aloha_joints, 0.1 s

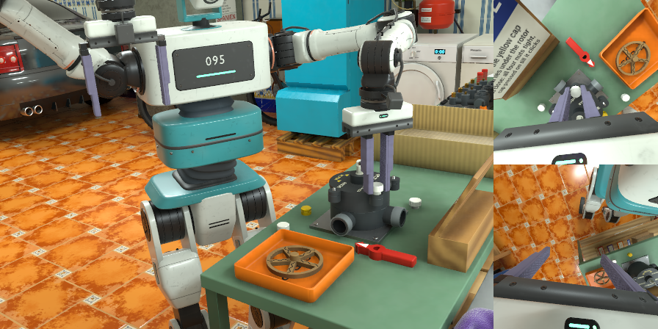R joints -9 132 45 121 -39 91 -128, 290 -235 308, 0 0 -100, 0 100 0, 128. L joints 102 35 -101 85 100 -87 -139, 523 189 113, 0 0 -100, -14 -99 0, 25. Torso joints 360. Camera 1325 -416 528, -87 35 -34, 40 91 -7
[1.773, 0.606, -1.758, 1.480, 1.743, -1.517, -2.429, 0.20, -0.150, 2.295, 0.786, 2.119, -0.680, 1.585, -2.229, 1.00, 0.360]

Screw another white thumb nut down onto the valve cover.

[1.769, 0.606, -1.757, 1.482, 1.739, -1.515, -2.715, 0.33, -0.151, 2.294, 0.785, 2.121, -0.681, 1.583, -2.229, 1.00, 0.361]
